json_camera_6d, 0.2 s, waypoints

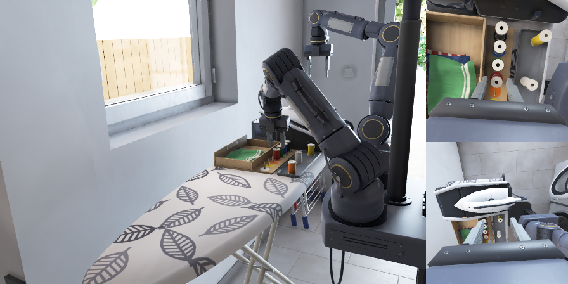R 442 -287 1555, 5 96 26, 87 8 -48, 60. L 254 9 1469, 18 87 47, 87 9 -49, 41. Base. Camera 1399, -5 -96 -26
{"right": {"position": [0.442, -0.287, 1.555], "rotation": [0.489, -0.256, 0.834, 0.871, 0.085, -0.485], "gripper": 0.060}, "left": {"position": [0.254, 0.009, 1.469], "rotation": [0.469, -0.492, 0.734, 0.865, 0.089, -0.493], "gripper": 0.041}, "base": [0.000, 0.000, 0.000]}

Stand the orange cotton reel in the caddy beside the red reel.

{"right": {"position": [0.441, -0.286, 1.554], "rotation": [0.485, -0.260, 0.835, 0.873, 0.088, -0.479], "gripper": 0.060}, "left": {"position": [0.260, -0.001, 1.424], "rotation": [0.460, -0.489, 0.741, 0.870, 0.081, -0.487], "gripper": 0.041}, "base": [0.000, 0.000, 0.001]}
